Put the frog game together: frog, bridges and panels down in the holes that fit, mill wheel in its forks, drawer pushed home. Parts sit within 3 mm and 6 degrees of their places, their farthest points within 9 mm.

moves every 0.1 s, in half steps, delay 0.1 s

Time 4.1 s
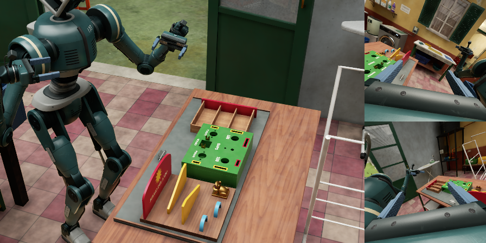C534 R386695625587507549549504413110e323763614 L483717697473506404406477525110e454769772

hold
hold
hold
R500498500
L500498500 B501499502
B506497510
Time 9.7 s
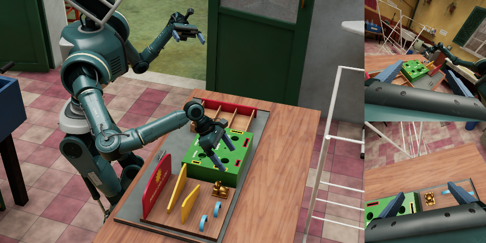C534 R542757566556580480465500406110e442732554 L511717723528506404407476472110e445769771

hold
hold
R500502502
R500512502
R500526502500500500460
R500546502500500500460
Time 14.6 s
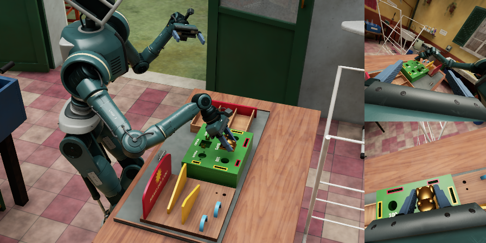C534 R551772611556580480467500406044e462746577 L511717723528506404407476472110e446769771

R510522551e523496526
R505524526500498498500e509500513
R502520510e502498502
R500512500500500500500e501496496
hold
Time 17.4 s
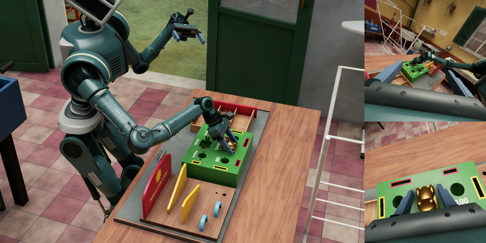C534 R552783617555581480466500406059e464746580 L511717723528506404407476472110e446769771

R495452487500508500500
R490438469500516500474
R480442441500528502500e502462469
R474456415500540502500e494458460
R466482399500548502500e485462456
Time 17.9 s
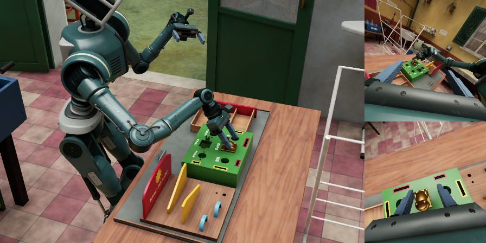C534 R549770608551581472452499412059e465739574 L511717723528506404407476472110e446769771

R463502391500552502500e479464455
R462512385500556502500e476470458
R459516384502556502500
R458520388502556502500e474486470
R458520388502556500500e476480472
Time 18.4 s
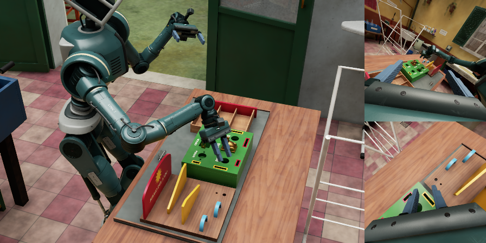C534 R539772579531582452417500445033e458733564 L511717723528506404407476472110e446769771

R460518389500556500500
R458518388500556502500
R459520392502554502500
R459518392502554500500
R460520396502554500500
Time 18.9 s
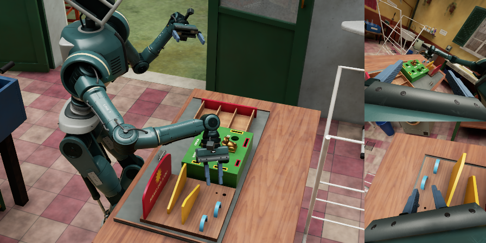C534 R528777550504583445400500493033e453730560 L511717723528506404407476472110e445769771

R463524401502552500500
R470530420500542500500
R477532441500530500500
R488528470500516498500
R496522489
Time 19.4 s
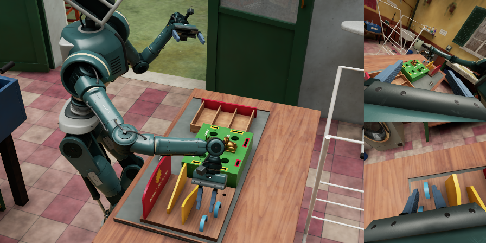C534 R520784528483584448405499531033e455731561 L511717723528506404407476472110e445769771

R500512498
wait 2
R500500500
R500502500
R500508500
R500516500
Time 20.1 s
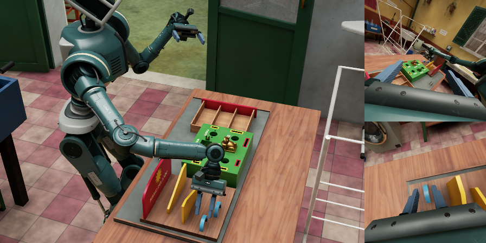C534 R520786528483584448405500532033e455732561 L511717723528506404407476472110e445769771

R502528500
R502534500500500502487
R502532502
R500522502
R500512500
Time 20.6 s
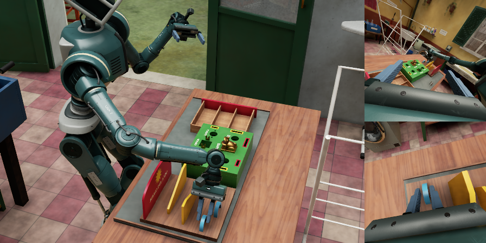C534 R520794528482584448405499532020e456734564 L511717723528506404407476472110e445769771

hold
R500500500
R500498500500502500487
hold
hold
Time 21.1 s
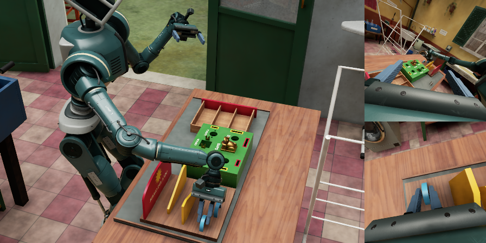C534 R520794528482584448405499532014e457735564 L511717723528506404407476472110e445769771

hold
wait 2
R500494500
R500486500
R500472502
R499462506
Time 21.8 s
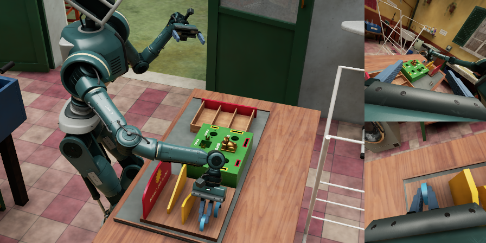C534 R520792528482584448405499532012e456734563 L511717723528506404407476472110e445769771

R500456522
R500454543
R501458571e498484492
R501462591500500500500e505478495
R500466606e514472499
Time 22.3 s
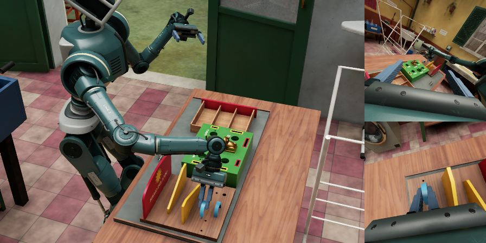C534 R520781539482584448405500532012e455729561 L511717723528506404407476472110e446769771

R501468610e523466506
R499468612e531466512
R499470614e536466520
R499472614e544460526
R501474614e547460534
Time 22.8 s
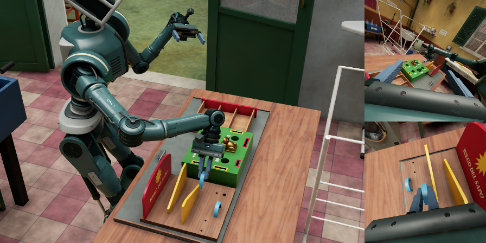C534 R520773568482584448405500532012e463720564 L511717723528506404407477472110e446769771

R501480614e549464542
R501488614e553462551
R500496608500502500500e549460554
R500504598e545464556
R500516573e533474547
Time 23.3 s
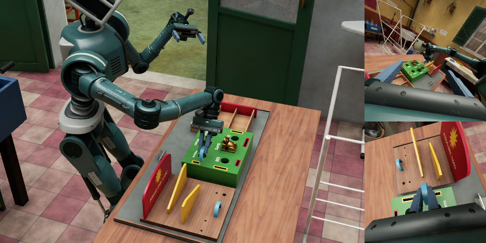C534 R520769597482583448406500533012e476711577 L511717723528506404407476472110e445769771

R502524551e523484536
R501526524e515490524
R500520508e509496513
hold
R500504500
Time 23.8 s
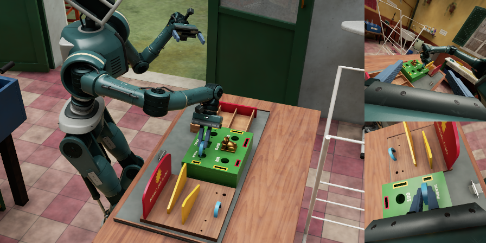C534 R520775606481583448406500533012e480708583 L511717723528506404407476472110e446769771

hold
hold
hold
R500504500
R500508498
R500512498
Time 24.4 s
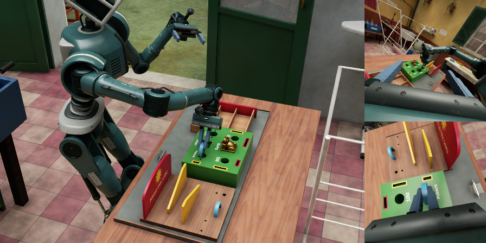C534 R520776606481583448406500533012e480709583 L511717723528506404407476472110e446769771

R500512500
R500512500
R500512500
R500514500
R500514500
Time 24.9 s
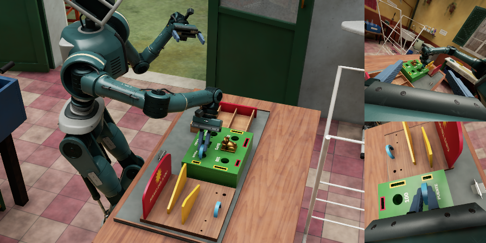C534 R520779606481583448406500533012e480710583 L511717723528506404407477472110e446769771

R500514500
R498512498
hold
R500506498
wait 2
R500504500500500500515
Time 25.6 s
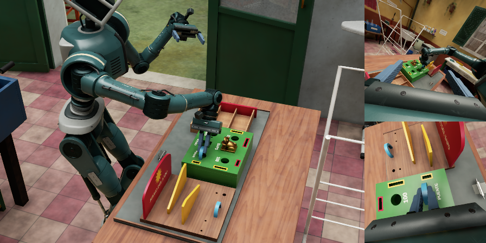C534 R520780606482583448406500533012e480711583 L511717723528506404407477472110e446769771

R500500500
hold
R500494500
R500486500
R500474498
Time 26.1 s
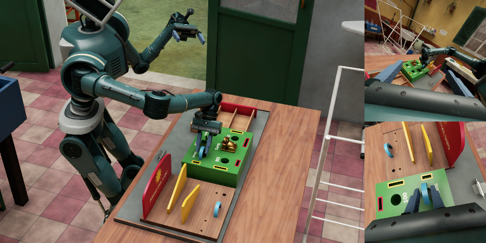C534 R520780606482583448406500533027e480710583 L511717723528506404407476472110e446769771

R500454492e496470491
R503442483e494450489 Le496498499
R509452460e488458480
R513476432500500500506e482478471
R519500407
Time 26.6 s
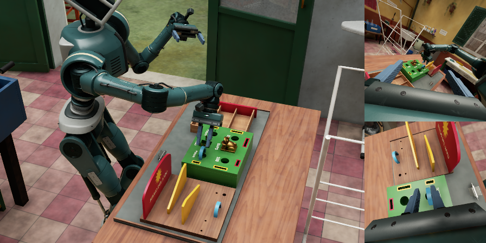C534 R521768600482583448406500533028e477702578 L511717723528506404407476472110e445769771

R521518396
R522528392
R522530390500498500500
R522530390
R524530390
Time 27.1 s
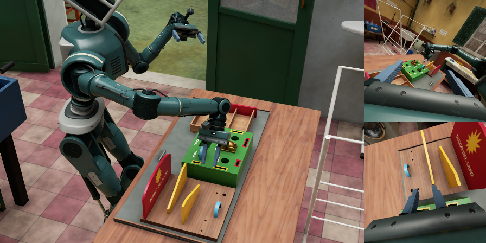C534 R527774572482584448405499532033e471705570 L511717723528506404407476472110e445769771

R522530394
R521532398
R517536417
R513536440
R508530468
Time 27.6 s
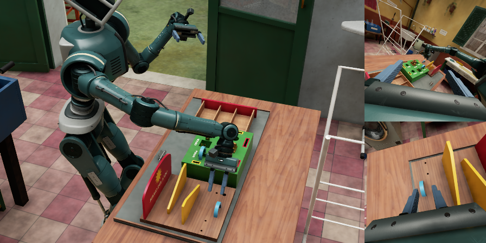C534 R532783547482584448405499532033e471712571 L511717723528506404407476471110e445769771

R504522489
R502512500
hold
R500500502500500500500
R500500500
hold
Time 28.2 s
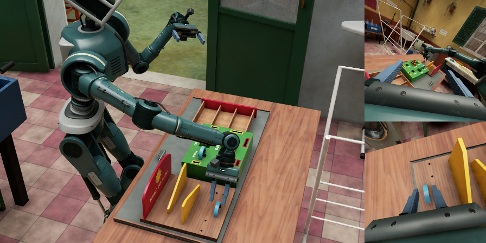C534 R533786544482584448405500532033e472714572 L511717723528506404407476472110e445769771

R500502500
R500508502
R500516502
R502526500
R502534500500500500487
R500532500
